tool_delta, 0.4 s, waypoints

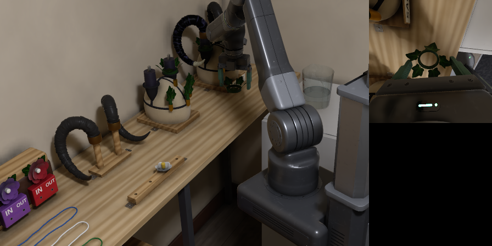R 129 847 1742, 0 100 0, 92 0 -40, 98. Base. Camera 1796, -4 50 87, 100 8 0

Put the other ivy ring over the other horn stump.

R397432390500500494499 B500500500
